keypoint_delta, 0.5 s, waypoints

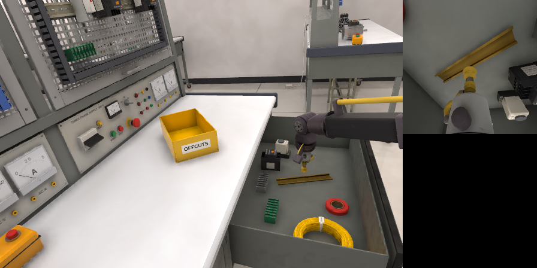R 306 600 800, 0 100 0, -94 0 35, 40. Camera 1224, -6 45 89, 99 13 0

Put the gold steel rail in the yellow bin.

R504538503461500513536499485
